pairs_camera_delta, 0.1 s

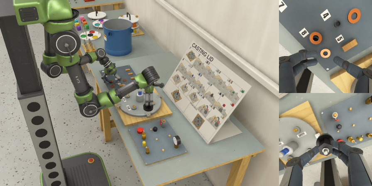R 51 48 1594, 0 80 59, 7 59 -80, 27, tips 0 -22 145, 12 21 147, -12 21 146. L -196 -67 1976, 5 81 59, 94 16 -30, 35, tips 0 27 129, 12 -26 130, -12 -26 131. Base. Camera 1987, 1 -80 -60

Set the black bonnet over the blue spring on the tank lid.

R: position x=-17 y=-47 z=+44 rotation rx=+0.5 ry=-9.1 rz=-6.2 grip=-14 thumb thumb_x=+0 thumb_y=+13 thumb_z=-4 index index_x=+0 index_y=-12 index_z=-3 middle middle_x=+0 middle_y=-10 middle_z=-3 | L: position x=+0 y=+0 z=+0 grip=+1 thumb thumb_x=+0 thumb_y=+0 thumb_z=+0 index index_x=+0 index_y=+0 index_z=+0 middle middle_x=+0 middle_y=+0 middle_z=+0 | base forward=+0 left=+0 turn_left=+0.0
